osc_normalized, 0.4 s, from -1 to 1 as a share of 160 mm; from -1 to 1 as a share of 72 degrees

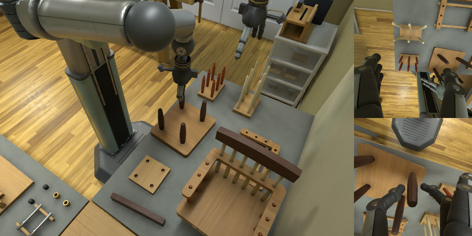R 348 57 119, 0 0 -100, -36 93 0, 32, tips 0 -26 145, 23 97 134, 0 24 147, -23 102 129. L 512 227 317, 0 0 -100, 0 -100 0, 126, tips 0 76 145, 23 -74 147, 0 -74 147, -23 -74 147. Base. Camera 694 -522 823, -33 52 -79, 84 54 0

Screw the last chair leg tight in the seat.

[-0.005, -0.006, -0.020, 0.003, -0.002, 0.626, 0.49, 0.000, 0.000, 0.000, 0.000, -0.008, 0.006, 0.000, 0.000, 0.000, 0.000, 0.000, 0.000, 0.000, 0.000, 0.000, 0.000, 0.000, 0.000, -1.00, 0.000, 0.000, 0.000, 0.000, 0.000, 0.000, 0.000, 0.000, 0.000, 0.000, 0.000, 0.000, 0.000, 0.000, 0.000]
